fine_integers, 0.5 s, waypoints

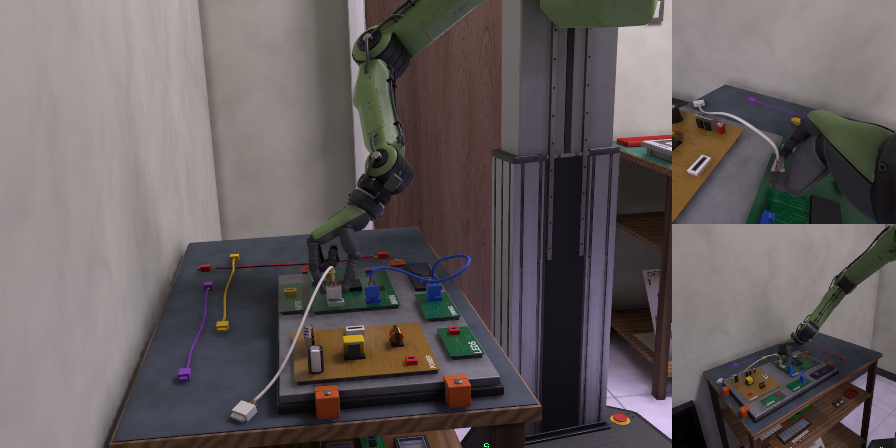R 263 -621 846, 37 -11 -92, -21 -98 3, 11, tips 19 27 124, 18 61 126, 6 45 63, -10 43 56. Base. Camera 1372 -864 1271, -94 22 -27, 24 97 -5
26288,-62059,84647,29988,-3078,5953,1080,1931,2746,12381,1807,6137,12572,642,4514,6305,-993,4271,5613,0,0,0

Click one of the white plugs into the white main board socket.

26434,-61765,84536,30012,-3099,5939,0,1932,4847,11680,1959,3956,11661,638,4470,6306,-992,4278,5615,5,0,3
